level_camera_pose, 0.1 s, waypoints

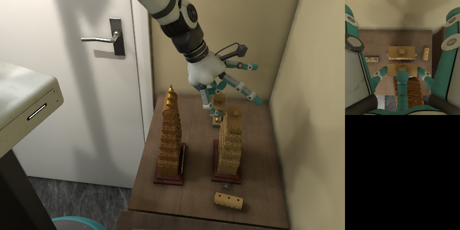R 134 494 600, 49 87 -7, -77 39 -50, 110, tips 0 -123 125, 111 -36 130, 25 38 148, 12 -17 93, -43 -14 148. Base. Camera 753, 0 67 74, 100 0 0
R534623400549587493423539450110t500500500i500500500m500500500r500500500l500500500 B500500500

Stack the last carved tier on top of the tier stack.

R535624400549587493423540450095t500499499i499500500m487488495l516509495
